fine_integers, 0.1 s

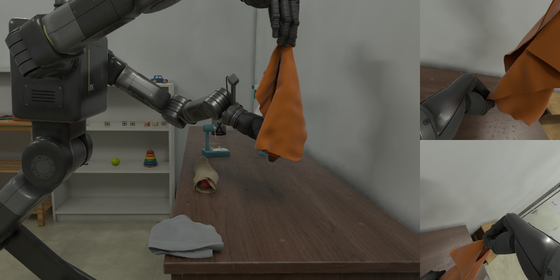R 569 -231 1186, 17 -20 -97, 61 -75 26, 0, tips 16 43 124, 25 51 126, 4 48 125, -13 47 121, -28 49 109. L 563 -195 933, 14 -80 -58, -99 -17 0, 0, tips 13 -42 124, 18 -52 126, 3 -48 125, -13 -47 122, -27 -49 110. Base. Camera 374 -993 1108, 4 98 -18, 100 -3 1
56928,-23147,118579,27280,9618,1320,0,1566,4324,12405,2470,5066,12584,442,4762,12524,-1268,4681,12122,-2763,4863,10943,56301,-19458,93251,18102,-15274,9327,0,1313,-4207,12389,1762,-5208,12591,319,-4839,12484,-1255,-4664,12181,-2714,-4918,10956,0,0,0

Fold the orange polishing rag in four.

56840,-23996,118045,27023,10441,1600,17,1730,6229,11594,1977,3651,11973,480,4251,12241,-1263,4708,12161,-2754,4860,10943,56371,-17929,93962,18327,-15694,9050,0,1754,-6200,11533,1926,-3674,12000,433,-4432,12262,-1255,-4657,12181,-2750,-4962,10954,1,3,0
